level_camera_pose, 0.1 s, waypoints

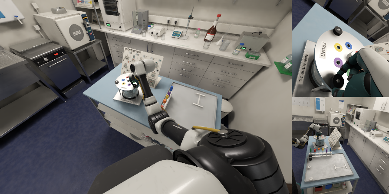R -84 505 540, 0 100 0, -79 0 61, 14, tips 12 26 124, 16 65 125, 6 45 70, -10 42 62, -22 41 56. Base. Head -25 50. Camera 688, 0 77 64, 100 0 0
R479626385500600500421500561014t500500500i500500500m500500500r500500500l500500500 B500500500 E500500

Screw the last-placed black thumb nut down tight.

R479626385500600499420500560017t502497500i500503500m500500499l501500499 E501500
